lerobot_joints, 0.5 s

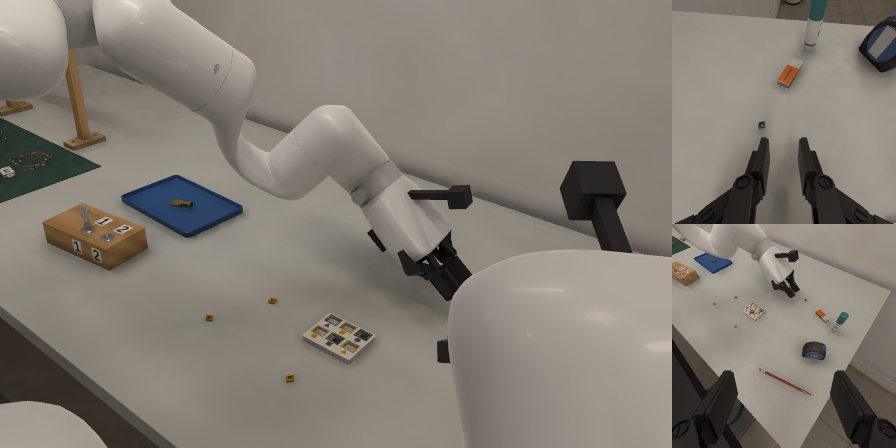R joints -15 -62 -14 160 41 64 -82, 353 -328 274, 58 56 -59, 70 -72 -1, 89. L joints 36 42 -13 87 78 44 -106, 654 -76 59, 15 -74 -66, -98 -20 0, 30. Camera 9 -445 556, 64 58 -50, 68 -73 2
{"right_j1.pos": -15.4, "right_j2.pos": -61.7, "right_j3.pos": -14.1, "right_j4.pos": 160.2, "right_j5.pos": 41.3, "right_j6.pos": 64.2, "right_j7.pos": -81.7, "right_grip.pos": 100, "left_j1.pos": 36.2, "left_j2.pos": 42.3, "left_j3.pos": -12.6, "left_j4.pos": 87.0, "left_j5.pos": 77.5, "left_j6.pos": 44.3, "left_j7.pos": -106.1, "left_grip.pos": 33}

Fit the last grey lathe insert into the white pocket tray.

{"right_j1.pos": -15.4, "right_j2.pos": -61.6, "right_j3.pos": -14.2, "right_j4.pos": 160.1, "right_j5.pos": 41.3, "right_j6.pos": 64.3, "right_j7.pos": -81.8, "right_grip.pos": 100, "left_j1.pos": 34.7, "left_j2.pos": 50.3, "left_j3.pos": -12.3, "left_j4.pos": 75.9, "left_j5.pos": 77.3, "left_j6.pos": 44.8, "left_j7.pos": -102.3, "left_grip.pos": 33}
